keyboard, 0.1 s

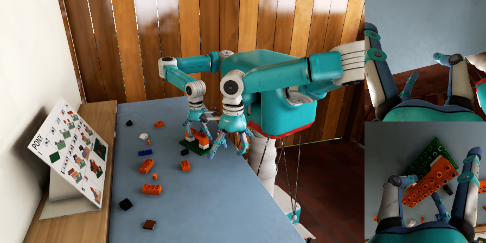R 36 582 1091, -1 100 0, -78 -1 -62, 44, tips 0 -29 123, 91 0 113, 0 29 123, -94 0 111. L 133 449 725, 0 100 0, -63 0 78, 46, tips 0 30 123, 96 0 109, 0 -29 123, -96 0 109. Base. Camera 651, -2 43 90, 100 5 0

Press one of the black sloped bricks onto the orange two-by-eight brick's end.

R> a7 r10 w5
